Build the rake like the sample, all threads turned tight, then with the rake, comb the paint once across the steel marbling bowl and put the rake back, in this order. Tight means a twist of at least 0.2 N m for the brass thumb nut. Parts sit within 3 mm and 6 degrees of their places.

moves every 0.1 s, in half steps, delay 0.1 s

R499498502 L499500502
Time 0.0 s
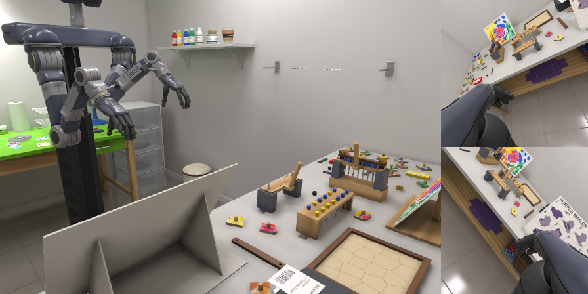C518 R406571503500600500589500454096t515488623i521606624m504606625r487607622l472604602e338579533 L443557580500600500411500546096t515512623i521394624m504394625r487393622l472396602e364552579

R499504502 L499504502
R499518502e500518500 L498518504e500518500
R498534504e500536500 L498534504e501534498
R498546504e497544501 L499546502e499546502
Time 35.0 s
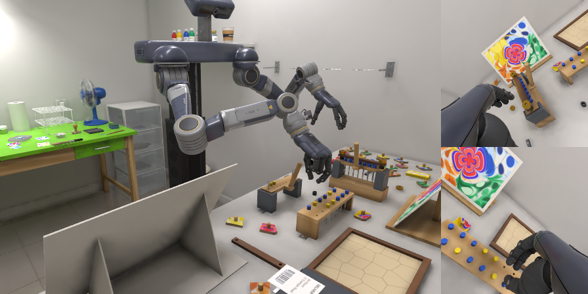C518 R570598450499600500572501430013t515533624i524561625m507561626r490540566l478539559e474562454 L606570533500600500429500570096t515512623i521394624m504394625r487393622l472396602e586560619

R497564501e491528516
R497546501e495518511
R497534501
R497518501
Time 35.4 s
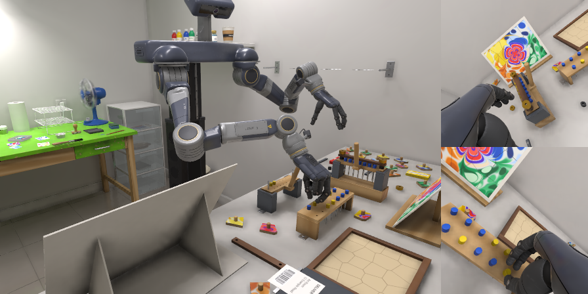C518 R570611450500600500572500431013t515533624i524561625m507561626r490540566l478539559e473566456 L605570534500600500429500570096t515512623i521394624m504394625r487393622l472396602e586560619

hold
hold
hold
Rt500505500i499496500m500494499
hold
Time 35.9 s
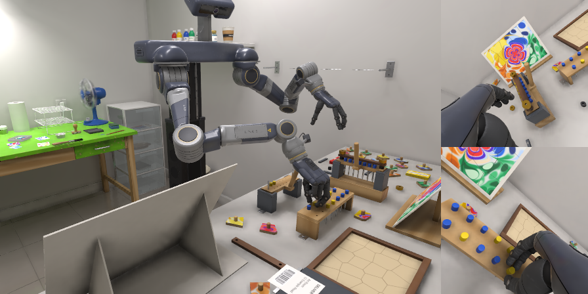C518 R570612450500600500572500430013t515533624i524561625m507561626r490540566l478539559e472567457 L605571534500600500429500570096t515512623i521394624m504394625r487393622l472396602e586560619

Rt500505500m500494500
Rt500501500i500496500m500495500
Rt500503499i500499500m499499499
Rt501507497i500498499m499498498r500500498l501500499
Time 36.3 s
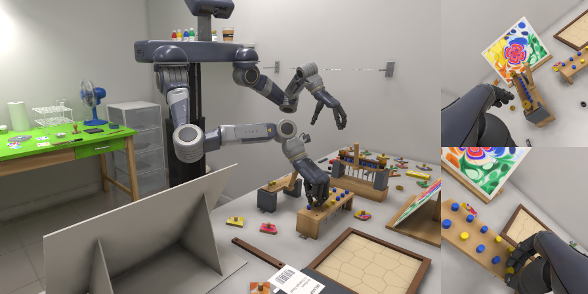C518 R570612450500600500572500430006t515535625i524557625m507555626r490540566l478539559e472567457 L605570534500600500429500570096t515512623i521394624m504394625r487393622l472396602e586560619

Rt501512496i499497499m499497498r500500497l501500497
Ri499496498m500496498
R497488501t500506498m500498499r500500497l501500497
R498470499t500505499r500500497
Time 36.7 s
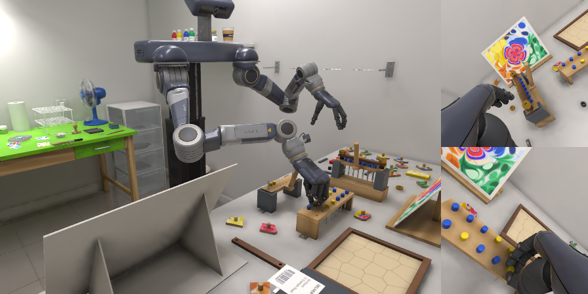C518 R570612450500600500572500430002t515539623i524558625m506554624r490540563l479539557e472566457 L605570534500600500429500570096t515512623i521394624m504394625r487393622l472396602e586560619

R498444499l500500498
R497422501r500500497l500500498
R496408505e514460480
R492400512t501506498r500501497l500501498e514454478
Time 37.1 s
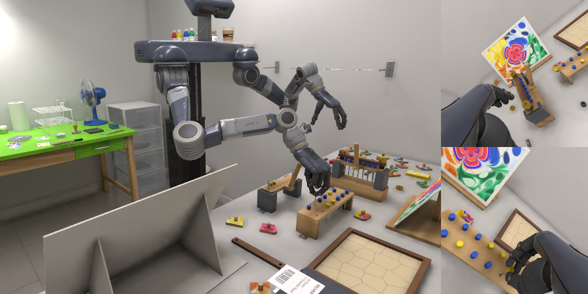C518 R570599450500600500572500430003t515538624i524558625m506554624r490540560l479539554e474561453 L605571534500600500429500570096t515512623i521394624m504394625r487393622l472396602e586560619

R481416533e509468484
R463450562e500492496
R449478583t501508497i499494498m500497499r500501499l500501499e494508504
R446492590t501509497e495516506
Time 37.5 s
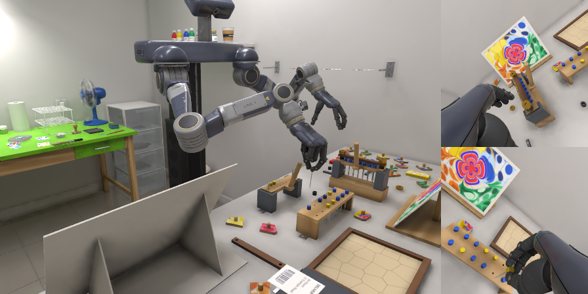C518 R565584459500600499572499430003t515538624i524558625m506554624r490541558l479540553e474557452 L605570534499600500429500570096t515512623i521394624m504394625r487393622l472396602e586560619

R445500592i498493498r499501499l500501499e500518509
R445502592r499501499l500501499e508518512
R450510585e508522517
R458526573r500501499e504526520
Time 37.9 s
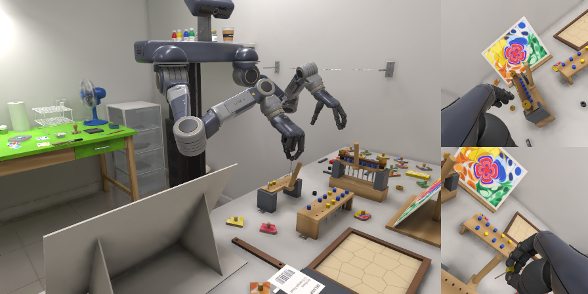C518 R552584481501600499572499430002t515539624i523558625m506554625r490542556l478542551e475562454 L605570534500600500429500570096t515512623i521394624m504394625r487393622l472396602e586560619

R470540552t501507498i499494498r500501499e495526515
R485546524t500505498m500499499e487524509
R493536506
R496518498
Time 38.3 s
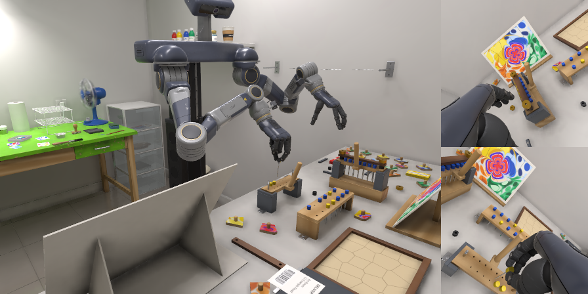C518 R548592488500600500572500430003t515538624i523558625m506554624r490543556l478542551e473567457 L605571534500600500429500570096t515512623i521394624m504394625r487393622l472396602e586560619

R498504499i499495498
hold
hold
R501500503
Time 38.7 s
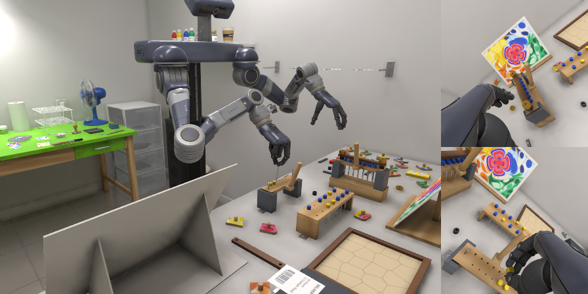C518 R548593487500600500572500430003t514538624i523557625m506554624r490543556l478542551e473567457 L605570534500600500429500570096t515512623i521394624m504394625r487393622l472396602e586560619

R504502506
hold
R499502502
R498506499
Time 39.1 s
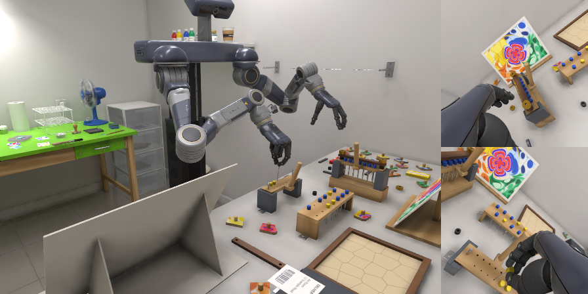C518 R549594488500600500572500430003t514538624i523557625m506554624r490543556l478542551e474567457 L605571534500600500429500570096t515512623i521394624m504394625r487393622l472396602e586560619

R496508498
R496508500
R497508501
hold
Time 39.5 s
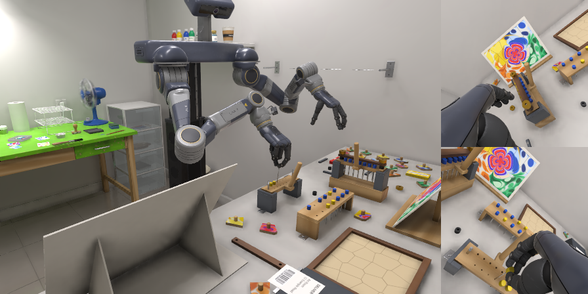C518 R549596488500600500572500430003t514538624i523557625m506554624r490543556l478542551e473568458 L605570534500600500429500570096t515512623i521394624m504394625r487393622l472396602e586560619

hold
R497500501
hold
R497502501
R495514502
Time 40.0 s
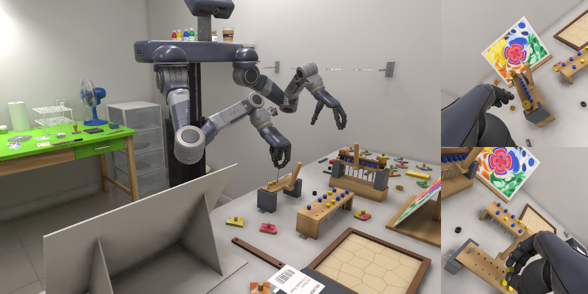C518 R549597488500600500572500430003t514538624i523557625m506554624r490543556l478542551e473568458 L605571534500600500429500570096t515512623i521394624m504394625r487393622l472396602e586560619

R492530503
R492544503e480514506
R493550501e478514505
R495544502e481514507
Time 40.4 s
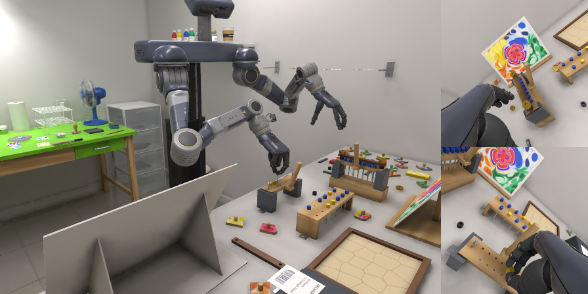C518 R548607489500600500572500430003t514538624i523557625m506554624r490543556l478542551e469571459 L605571534500600500429500570096t515512623i521394624m504394625r487393622l472396602e586560619

R497532501e487510505
R497518503
Rt502508498i499494498m500498500
Rt502509498i499493498
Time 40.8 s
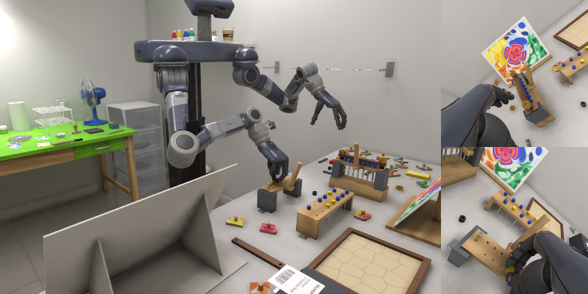C518 R548610488500600499572500430003t514538624i524557625m506555625r490543556l478542551e467573460 L605571533500600500429500570096t515512623i521394624m504394625r487393622l472396602e586560619

Rm500497499
Rt501506498i499494498
R499498502t500502499i499498499m500499499
R499496502t500499500i500501500m500501500
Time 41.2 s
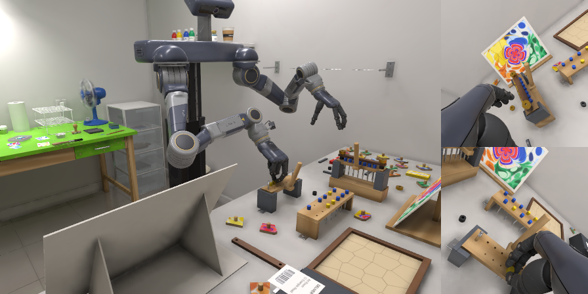C518 R548610488500600500572500430003t514538624i524557625m506555625r490543556l478542551e467573460 L605571533500600500429500570096t515512623i521394624m504394625r487393622l472396602e586560619

R499490502t500498500i500503500m500502500
R499478502t500497500i500503500m500503500
R497460501
R498440499t501498500i500501500m500503500r500499502l500499501
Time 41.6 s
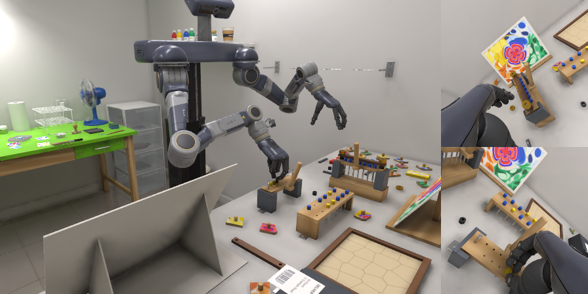C518 R548603489500600500572500430009t514535624i524560625m506558625r490543556l478542551e468571459 L605570534500600500429500570096t515512623i521394624m504394625r487393622l472396602e586560619

R499420497t501498500m500503500r500499504l501498503e532470484
R504408491l501498506e540460481
R521420468t500498500i500501500r500499506l500500504e531458481
R541442444l500500502e518460480
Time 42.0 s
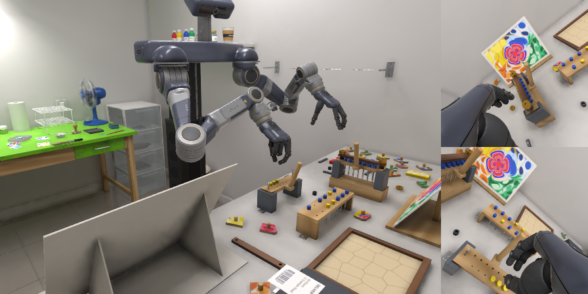C518 R552586484500600500572500430013t515533624i524561625m506561625r490541562l478540556e475564456 L605570534500600500429500570096t515512623i521394624m504394625r487393622l472396602e586560619

R553470425r500501503l500500502e509470484
R559490417r500500502e505478489
R559498413r500500502e507478490
R559500413l501500501e510478492
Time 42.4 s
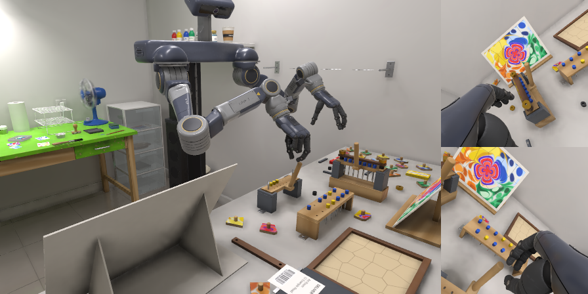C518 R563584468499600500572501430014t515532624i524561625m506561625r490541564l478540558e477558453 L605571534500600500429500570096t515512623i521394624m504394625r487393622l472396602e586560619

R560502415r500499501e517480497
R559510417r500499501l500500501e522482501
R551536426l500499501e517496506
R540564441e513510510
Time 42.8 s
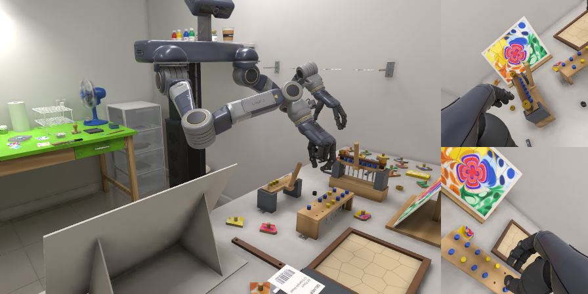C518 R576587451499600500572501431014t515532624i524561625m506561625r490540566l478540559e482554453 L605571534500600500429500570096t515512623i521394624m504394625r487393622l472396602e586560619

R522584466
R507592485
R497582497
R496562500
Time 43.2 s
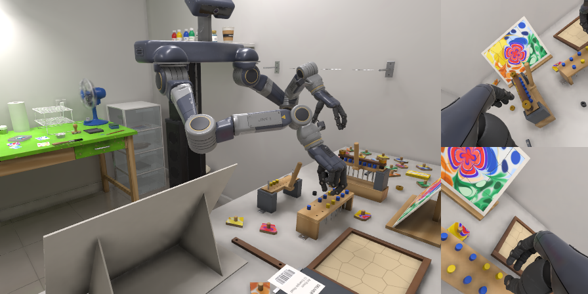C518 R580605446500600500572500431014t515532624i524561625m506561625r490540566l478539559e482561456 L605570534500600500429500570096t515512623i521394624m504394625r487393622l472396602e586560619

R497544503
R497532503
R497518501
Re501496498
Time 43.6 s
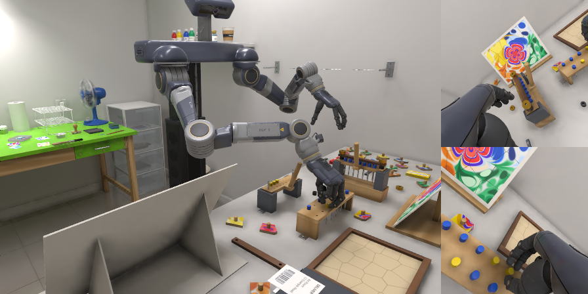C518 R579613446500600500572500430014t515532624i524561625m506561625r490540566l478539559e481564458 L605571534500600500429500570096t515512623i521394624m504394625r487393622l472396602e586560619

hold
hold
Rt500503500i500497500m500497500
Rt500504500i500496500
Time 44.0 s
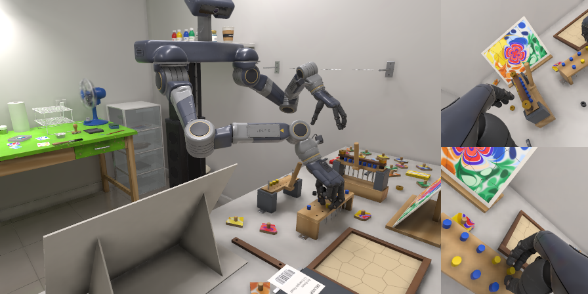C518 R580612446500600500572500430013t515533624i524561625m506560625r490540566l478539559e481563458 L605571534500600500429500570096t515512623i521394624m504394625r487393622l472396602e586560619

Ri500496500m500496500
Rt500503500i500496500m500496500
Rt500503500i500496500
Rt500499500i500495500m500501500
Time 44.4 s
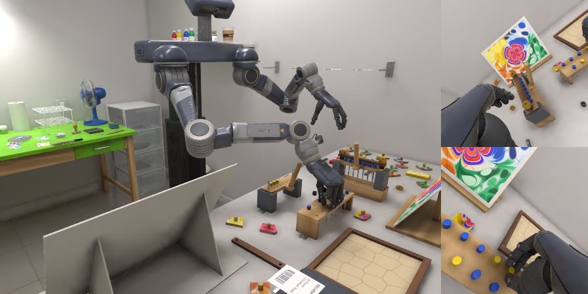C518 R580612446500600500572500430005t515536624i524556625m506556625r490540566l478539559e481563458 L605571534500600500429500570096t515512623i521394624m504394625r487393622l472396602e586560619

Rt501501500i499499500m501500500
Rt501506498i499499499m500497499r500500499l501500499
Rt501509498i499499499r500500497l501500497
Ri499498499
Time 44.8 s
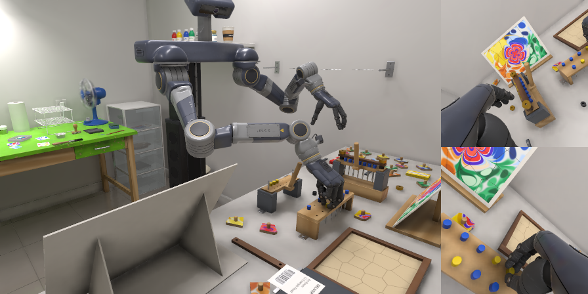C518 R580612446500600500572500430004t515537624i524556625m506556625r490540565l479539558e481563458 L605571534500600500429500570096t515512623i521394624m504394625r487393622l472396602e586560619

R498496499i499496499m500496499r500500497l501500497
R498478499m500496498r500500497l501501498
R497458501i499495498l500501498
R497434501r500500497l500500498
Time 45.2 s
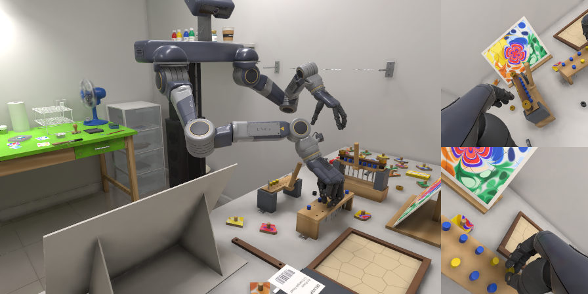C518 R580606446500600500572500430003t515537624i524555625m506556625r490540561l479540555e481562457 L605571534500600500429500570096t515512623i521394624m504394625r487393622l472396602e586560619

R497416501l500500498
R493404506i499497499r500501497l500501498e509458480
R484404515e505458480
R464430536e491482487
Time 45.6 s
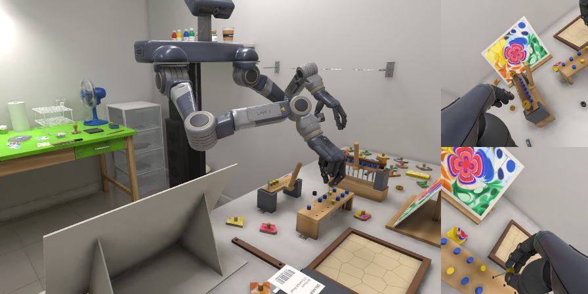C518 R577587448500600499572499430004t515537624i523556625m506556625r490541558l479541552e482554453 L606570534500600500429500570096t515512623i521394624m504394625r487393622l472396602e586560619

R444462560t500508497i500496498r500501499l500501499e477504492
R433484575t500509496i499495498m500496498e471518496
R431496579t500510496m500495498r500501499l500501499e473522501
R434502582r499501499e481524507
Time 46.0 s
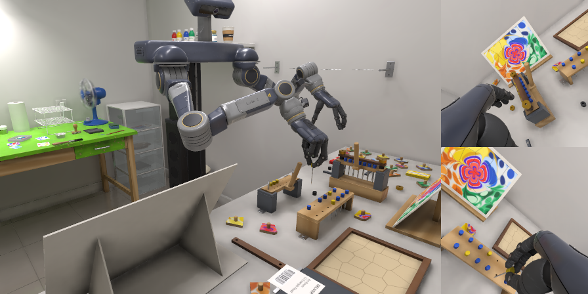C518 R564583464501600499572499430003t515538624i523556625m506556625r490542557l478542551e476557452 L605570534500600500429500570096t515512623i521394624m504394625r487393622l472396602e586560619

R441502587e495522511
R451502594r499501499e511518514
R461504596e525514518
R470520585e524518520
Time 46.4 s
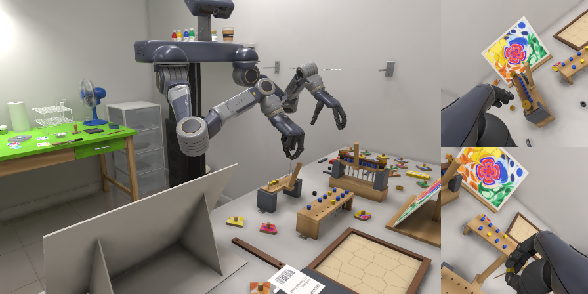C518 R555584482501600499572499430003t515538624i523556625m506556625r489542556l478542551e478561455 L605570534500600500429500570096t515512623i521394624m504394625r487393622l472396602e586560619

R477536564e514524522
R487544538e500524515
R493542515e490518508
R497526501
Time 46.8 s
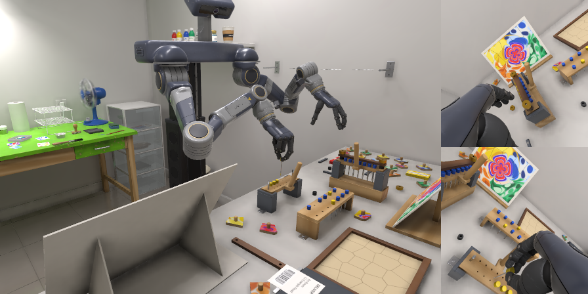C518 R552592491500600500572500430003t515538624i523556625m506556625r489542556l478542551e478566458 L605570534500600500429500570096t515512623i521394624m504394625r487393622l472396602e586560619

hold
hold
hold
R496502498
R495504496
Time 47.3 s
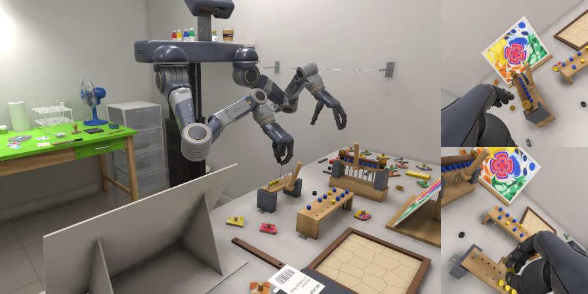C518 R552594491500600500572500430003t515538624i523556625m506556625r489542556l478542551e478566458 L605571534500600500429500570096t515512623i521394624m504394625r487393622l472396602e586560619

R495506498
R496508500
R497510501
R498510499t499509497m499494497
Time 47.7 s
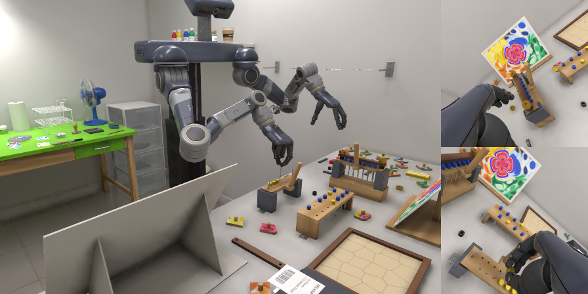C518 R552596490500600500572500430003t515538624i523556625m506556625r489542556l478542551e476567459 L605571534500600500429500570096t515512623i521394624m504394625r487393622l472396602e586560619

R498506499
hold
hold
R498514505
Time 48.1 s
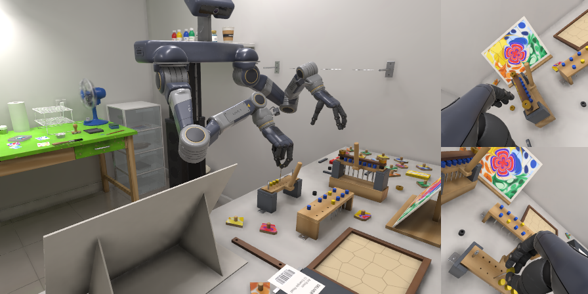C518 R552597490500600500572500430003t514538623i523555625m505556625r489542556l478542551e476568459 L605571534500600500429500570096t515512623i521394624m504394625r487393622l472396602e586560619

R497530507
R495544506
R496548505e483516508
R497542503e487512505
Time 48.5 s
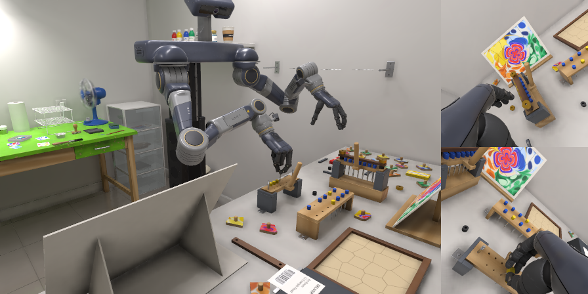C518 R551606492500600500572500430003t514538623i523555625m505555625r489542556l478542551e473571460 L605570534500600500429500570096t515512623i521394624m504394625r487393622l472396602e586560619

R497532503e489508504
R497518503
hold
hold
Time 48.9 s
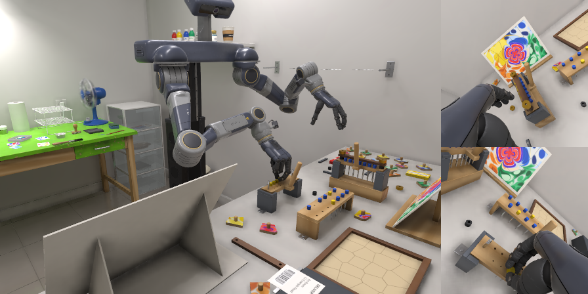C518 R551610492500600500572500430003t514538623i523555625m505555625r489542556l478542551e472572461 L605571534500600500429500570096t515512623i521394624m504394625r487393622l472396602e586560619

hold
Rt500504499i500498500m500497499
R497494501t501500500i500499500m500499500
R497488501t500499500i500502500m500502500
R498480499t500497500i500503500m500503500
R498462499m500503500
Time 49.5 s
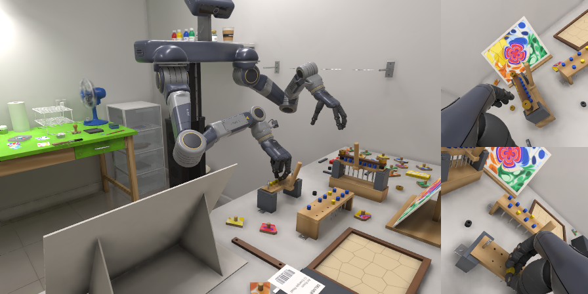C518 R551607492500600500572500430007t515536624i524557625m505557625r489542556l478542551e472572461 L605571534500600500429500570096t515512623i521394624m504394625r487393622l472396602e586560619

R498440499i500502500m500502500
R501420498i500502500m500502500r500498502l500499501e533468486
R505408494t500499500i500502500m501502500r500498506l501498505e539458482
R524420471i500502500r500500505l500499503e532458484
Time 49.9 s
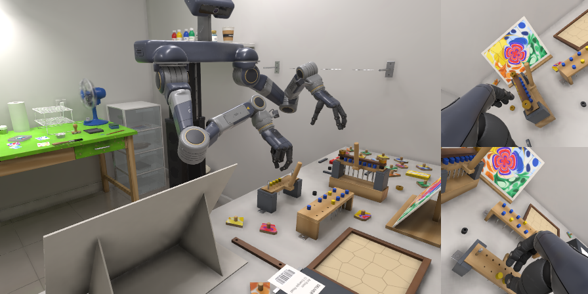C518 R552591491500600500572500430011t514534624i524560625m505560625r490541558l478541553e479565458 L605571534500600500429500570096t515512623i521394624m504394625r487393622l472396602e586560619

R544442447t501498500r500500503l501498505e521462483
R557470427m500501500r500500502l500499504e511468485
R562490421l501499504e508476488
R566498418r500500502e510478492
